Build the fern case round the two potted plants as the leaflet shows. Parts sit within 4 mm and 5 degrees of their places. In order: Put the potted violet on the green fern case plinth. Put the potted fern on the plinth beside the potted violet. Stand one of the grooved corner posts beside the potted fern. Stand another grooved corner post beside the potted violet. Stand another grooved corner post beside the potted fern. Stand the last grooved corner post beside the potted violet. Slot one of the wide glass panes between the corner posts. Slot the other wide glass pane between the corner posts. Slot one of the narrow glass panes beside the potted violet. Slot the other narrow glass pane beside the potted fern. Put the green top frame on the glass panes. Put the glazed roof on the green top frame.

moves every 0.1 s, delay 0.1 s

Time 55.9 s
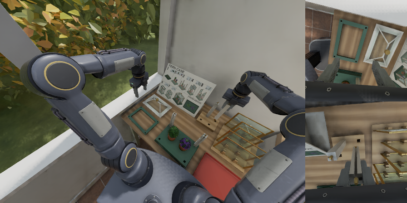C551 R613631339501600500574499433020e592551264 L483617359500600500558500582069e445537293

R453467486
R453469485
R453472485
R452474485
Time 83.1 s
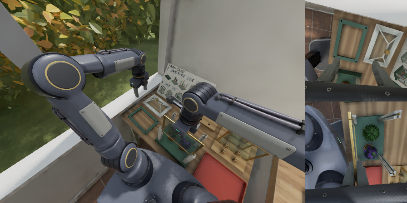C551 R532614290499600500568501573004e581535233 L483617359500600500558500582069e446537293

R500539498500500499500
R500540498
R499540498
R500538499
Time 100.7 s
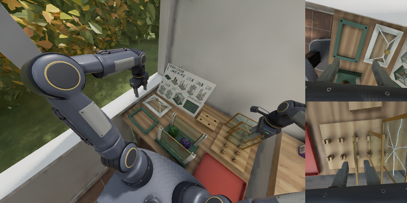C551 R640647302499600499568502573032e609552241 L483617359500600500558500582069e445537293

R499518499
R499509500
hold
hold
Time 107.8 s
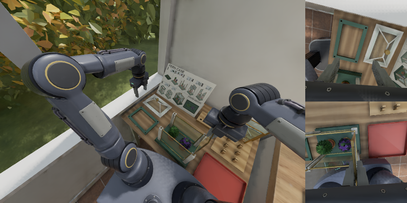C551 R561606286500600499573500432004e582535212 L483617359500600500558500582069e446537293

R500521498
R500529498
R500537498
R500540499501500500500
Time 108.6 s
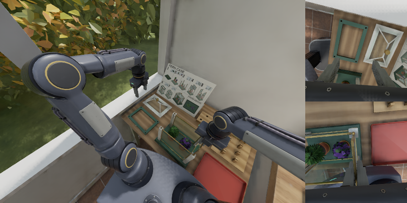C551 R561635285500600500573500432004e584535223 L483617359500600500558500582069e446537293

R500529499
R500520498
R500513498
R500510499
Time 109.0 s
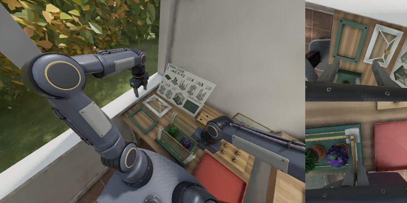C551 R561644285500600500573500432004e585536230 L483617359500600500558500582069e446537293

R500505499
hold
hold
hold
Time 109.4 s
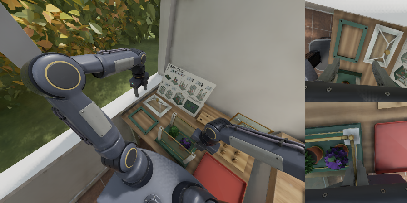C551 R561646285500600500573500432004e585536231 L483617359500600500558500582069e446537293

hold
R499500499500500500514
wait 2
R500500499
hold
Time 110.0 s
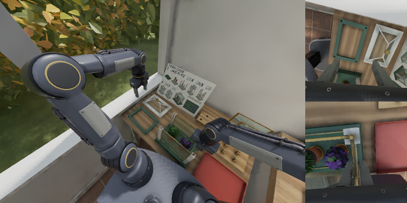C551 R560646285500600500573500432018e585536232 L483617359500600500558500582069e446537293

hold
R500496499
R500490499
R500478499500499500500
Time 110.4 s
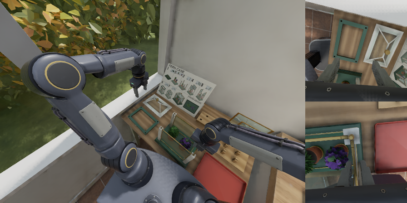C551 R560646285500600500573500432018e585536230 L483617359500600500558500582069e446537293

R500466499
R506459501500495500500
R515459503500488500500
R525464507500483500514
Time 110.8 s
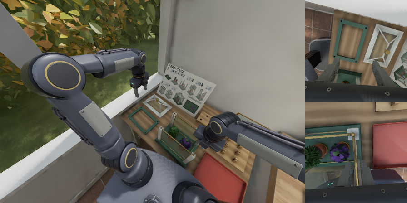C551 R562632286500600500576500436018e584535219 L483617359500600500558500582069e446537293

R533472509500481500500
R538479510500481500500
R542484511500480500500
R543488512500480500500
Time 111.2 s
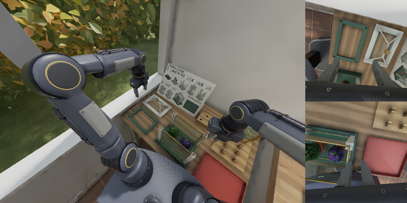C551 R578620291499600500592501462031e584535217 L483617359500600500558500582069e446537294

R543491512500480500500
R545493512500480500500
R544496512500480499500
R544498512500480499500
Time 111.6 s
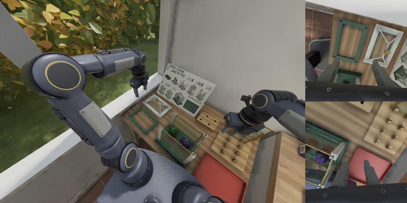C551 R594617295498600500599502485032e587536221 L483617359500600500558500582069e446537293

R544499512500480500500
R545501512501480500500
R544503512501480500500e519511518
R544505512500480499500
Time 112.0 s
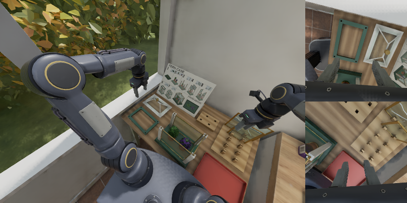C551 R612617301498600500599502514032e594540229 L483617359500600500558500582069e445537293

R544507512500480499500
R542510512500480500500
R542513512500480500500
R541516511501480499500
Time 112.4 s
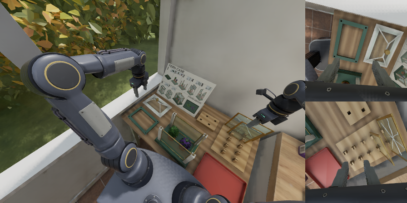C551 R630621306498600499591502542032e602546237 L483617359500600500558500582069e445537293

R539519511501481499500
R534524509500481500500
R528530508500481500500
R519529505500485499500
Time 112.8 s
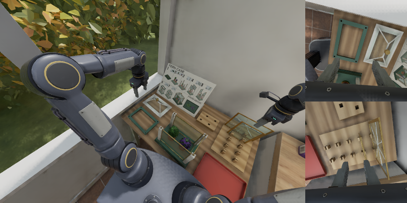C551 R646630310498600498576503565032e611555245 L483617359500600500558500582069e445537293

R509523502501492499500
R501513500
R499505499
R499501499500500500500
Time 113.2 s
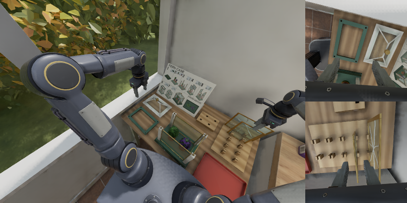C551 R650639312499600499569502573032e613558246 L483617359500600500558500582069e445537293

hold
hold
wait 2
R499498500
hold
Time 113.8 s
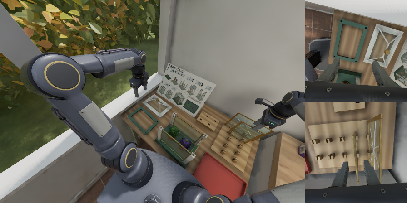C551 R650639312499600499568502573032e613558247 L483617359500600500558500582069e445537293

hold
hold
R498506499
R498513498
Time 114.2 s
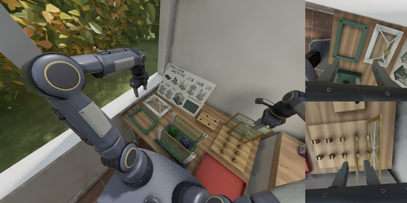C551 R649639312499600499568502573032e613558247 L483617359500600500558500582069e445537293

R499523498500500499500
R499528498
R499526499
R500518499
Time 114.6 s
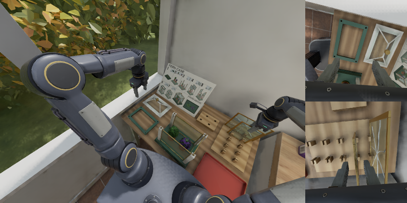C551 R649650311499600498568502573032e615561248 L483617359500600500558500582069e445537293

R500509499
R499503499
hold
R499499499501500500468
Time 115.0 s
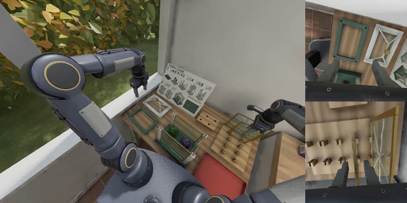C551 R649652311499600499568501573032e616562249 L483617359500600500558500582069e445537293

hold
R500499499500500500500
hold
hold
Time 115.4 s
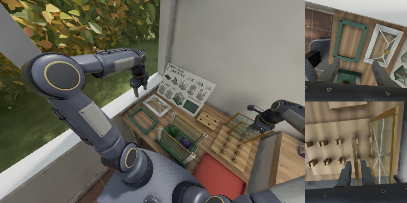C551 R649652311499600499568501573005e616562248 L483617359500600500558500582069e445537293

hold
R499498499
R499494499
R499488500
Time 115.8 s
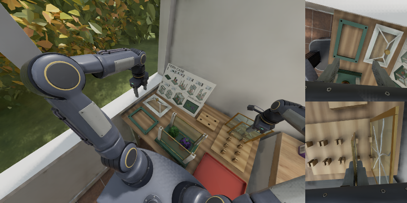C551 R649652311499600499568501573004e616561248 L483617359500600500558500582069e445537293

R499480500
R499474499
R500476499
R500483499
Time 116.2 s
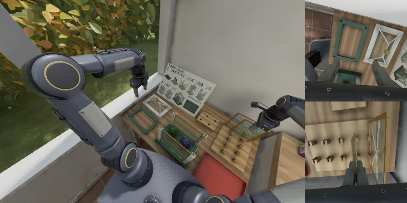C551 R649642311499600499568501573004e614559247 L483617359500600500558500582069e445537293

R500492499
hold
hold
hold
R494494500500502500500
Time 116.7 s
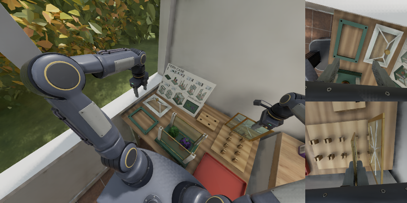C551 R649641311499600499569501573004e613558247 L483617359500600500558500582069e445537293

R488488500500505500500
R477479501500509500500
R467473501500513500500
R457468502500516500500
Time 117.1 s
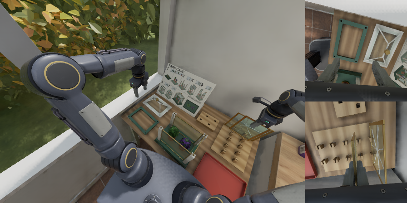C551 R641634312499600499577501564004e608553245 L483617359500600500558500582069e445537293

R453467502500517500500
R450468502500518500500
R450469502500518500500
R450470503500518500500
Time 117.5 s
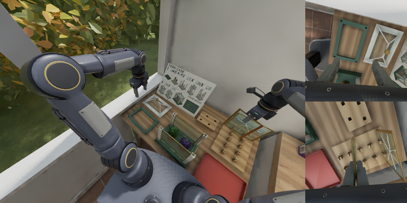C551 R619620313500600499592500540004e599545240 L483617359500600500558500582069e445537293

R448470503500519500500
R447471502500519501500
R448472502500518501500
R449474502500518500500
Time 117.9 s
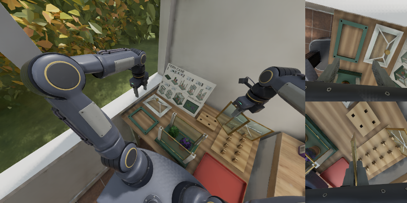C551 R600609315499600499598501517004e592540238 L483617359500600500558500582069e446537293

R446474503500519500500
R447475502500518500500
R447476502500518500500
R446477502500518500500
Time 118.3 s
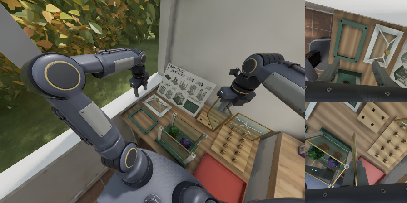C551 R578599316500600499600500491004e585537238 L483617359500600500558500582069e446537293

R445478503500519500500
R444480503500519501500
R444483502500518501500
R444487502500518500500
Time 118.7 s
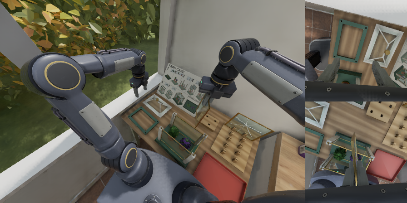C551 R555591317500600499594500465004e579536243 L483617359500600500558500582069e446537293

R444490502500518500500e481501519
R445498502500518500500e481501519
R448506502500518500500
R459516501500516500500
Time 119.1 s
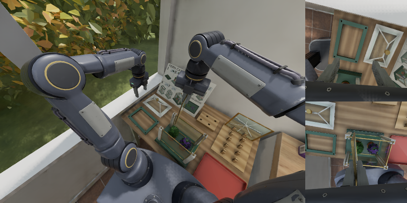C551 R532591319500600499582499442004e570537251 L483617359500600500558500582069e446537293

R471523501501513501500
R484523499501508501500
R494517499500504500500
R499509498
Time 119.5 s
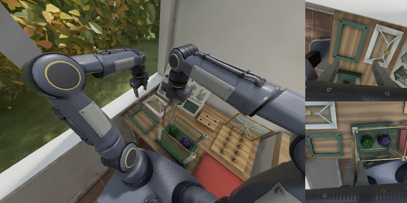C551 R524599319500600499573500432004e566537254 L483617359500600500558500582069e446537293

hold
hold
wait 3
R502499498
hold
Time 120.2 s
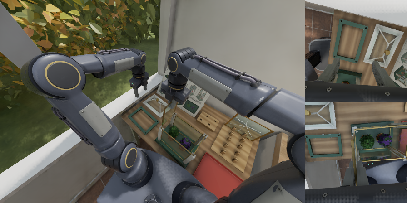C551 R524600319500600499573499432004e566537254 L483617359500600500558500582069e446537293

hold
hold
R501503498501500501500
R502506498
R502508498
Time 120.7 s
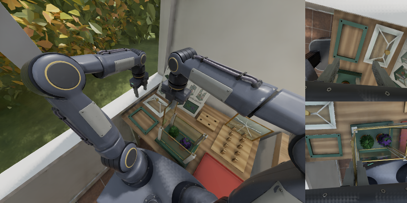C551 R524601319499600500573500432004e567537253 L483617359500600500558500582069e446537293

R501508499
R500508499
R501507499
R501504498
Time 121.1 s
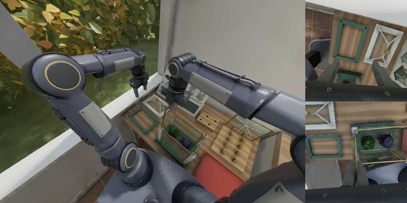C551 R524605319499600500573500432004e567537254 L483617359500600500558500582069e446537293

hold
hold
R500499499
R500500499
R500504499
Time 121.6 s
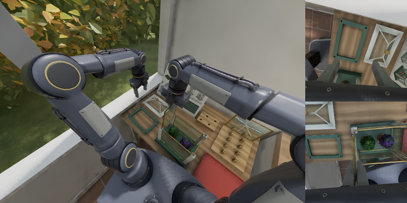C551 R524606319499600500573500432004e567537254 L483617359500600500558500582069e446537293

R501510498
R501520498
R500530499
R500536499
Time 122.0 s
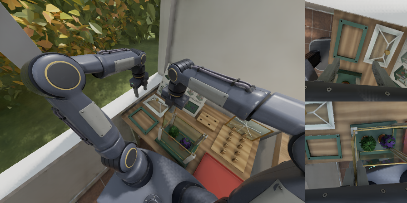C551 R524612319499600500573500432004e567538255 L483617359500600500558500582069e446537293

R500539498
R500540498
R500540499
R501540499
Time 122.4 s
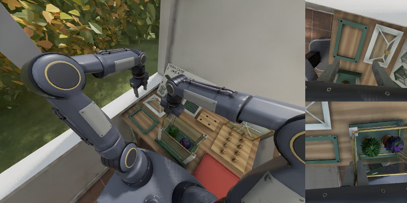C551 R524631319499600500573500432004e566541261 L483617359500600500558500582069e446537293

R501536499
R500530498
R500522498
R501514498
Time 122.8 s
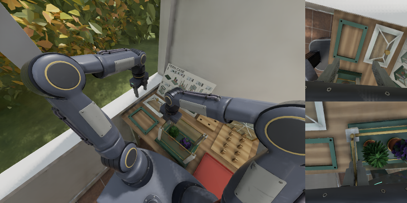C551 R524643319499600500573500432004e564543266 L483617359500600500558500582069e446537293

R501509499
R500504499
hold
hold
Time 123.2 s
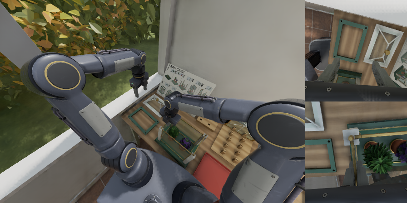C551 R524647319500600500573500432004e564544267 L483617359500600500558500582069e446537293

hold
R500501498500500500514 L502505499500501500466
R500500498 L503512499
R501495499 L506525499500502500500
R501487499 L509536500500503500500
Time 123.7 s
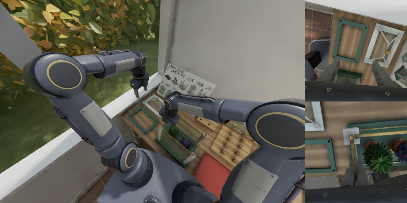C551 R524646319500600500573500432012e564544267 L484621359500600500559500581069e447537296

R500474499 L511544501500504500500
R501465498e509493485 L513549501501505500500
R508464494 L513552500501505500500
R517469488500501500540 L512553499501505500500
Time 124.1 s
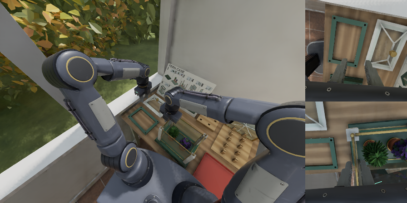C551 R525635319499600500573501432018e567541261 L488640360500600500564500577035e451541307

R528475481500500500540 L510552500500505500500
R538479474500500500540 L508551500500505500500
R546483470500500500540 L507549499500505500500
R547487469500500500540 L505542499501504500500
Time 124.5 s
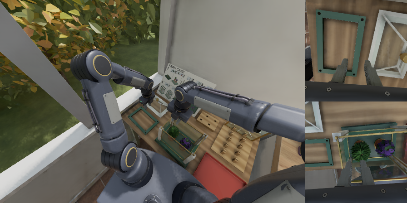C551 R540625309499600501573501432032e575536245 L492664360500600499570501572035e457548320

R547490468499500500540 L503530499
R547491468499500500534 L501518499
R548492468 L500508499
R547493469500500499500 L500502499
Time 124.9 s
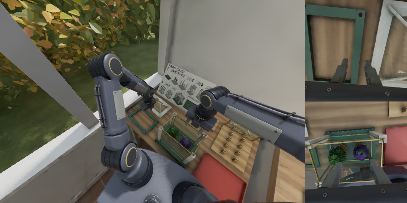C551 R556621298499600500573501432069e582534227 L493674360500600500571500571035e460553326

R548495468
R548495468
R549496468
R548496469
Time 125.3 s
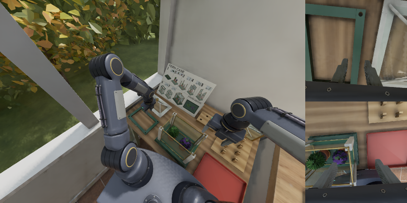C551 R576619286499600501573501432080e582535209 L493674360500600500571500571035e460553327

R547497470
R547497469
R548497468
R547497469
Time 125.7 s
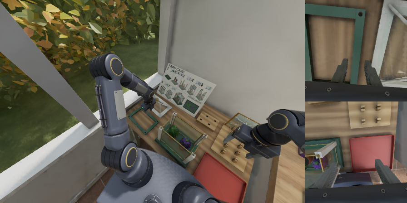C551 R596618273499600500573501432080e578537199 L493674361500600500571500571035e460553327

R543498472
R539498474
R529498481
R518498488
